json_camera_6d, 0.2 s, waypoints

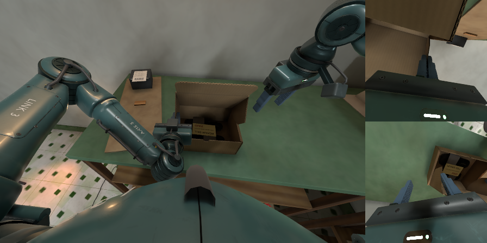R 255 -52 394, -4 54 84, -94 27 -22, 71. L -23 -19 480, 6 -60 80, -100 -3 6, 2. Base. Head 5 48. Camera 486, 0 -67 -74
{"right": {"position": [0.255, -0.052, 0.394], "rotation": [0.344, 0.795, -0.499, -0.938, 0.266, -0.223], "gripper": 0.071}, "left": {"position": [-0.023, -0.019, 0.480], "rotation": [0.011, 0.803, 0.596, -0.998, -0.029, 0.058], "gripper": 0.002}, "base": [0.000, 0.000, 0.000], "head": [0.088, 0.839]}

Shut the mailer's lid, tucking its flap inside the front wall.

{"right": {"position": [0.252, -0.096, 0.380], "rotation": [0.638, 0.624, -0.452, -0.769, 0.490, -0.410], "gripper": 0.096}, "left": {"position": [-0.023, -0.020, 0.480], "rotation": [0.019, 0.799, 0.600, -0.998, -0.024, 0.063], "gripper": 0.000}, "base": [0.000, 0.000, 0.000], "head": [0.088, 0.839]}
